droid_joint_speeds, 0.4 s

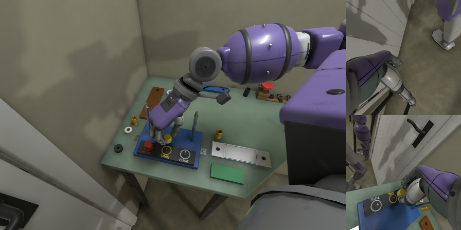R joints 85 84 -75 131 101 -50 -41, 337 -206 917, 0 0 -100, 21 98 0, 16, tips 15 32 124, 23 63 125, 6 63 124, -11 43 56. L joints 2 14 -7 37 -1 -15 10, -34 331 403, -62 17 -76, -78 -7 62, 96, tips 15 12 123, 21 -106 124, 4 -106 125, -13 -107 122. Torso joints 430. Base. Head -42 50. Camera 144 -51 1308, 48 -43 -77, -67 -74 0

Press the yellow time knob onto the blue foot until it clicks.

[-0.15, -0.15, -0.09, -0.14, -0.15, 0.13, -0.10, 0.99, -0.001, -0.006, 0.002, -0.001, 0.002, 0.000, 0.000, 0.003, 0.001, 0.000, 0.000, 0.000, 0.00, 0.00, 0.00, 0.00, 0.00, 0.00, 0.00, 0.00, 0.000, 0.000, 0.000, 0.000, 0.000, 0.000, 0.000, 0.000, 0.000, 0.000, 0.000, 0.000, 0.000, 0.000, 0.000, 0.000, 0.00, 0.00]
